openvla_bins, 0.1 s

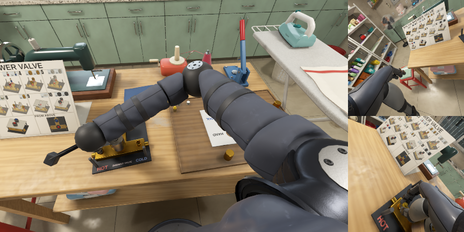R -280 120 596, 0 64 77, -61 -61 51, 7, tips 15 35 124, 24 55 126, 7 58 125, -10 43 56, -22 42 51. L -524 257 149, 0 64 76, 65 58 -49, 96, tips 15 12 123, 21 -106 124, 4 -106 125, -13 -107 122, -28 -104 102. Base. Head -30 50. Camera 593, 0 -64 -77

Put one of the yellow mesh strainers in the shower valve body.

128 128 128 128 128 128 19 128 125 128 128 130 128 128 130 128 128 128 128 128 128 128 128 128 128 128 128 128 255 128 128 128 128 128 128 128 128 128 128 128 128 128 128 128 128 128 128 128 128
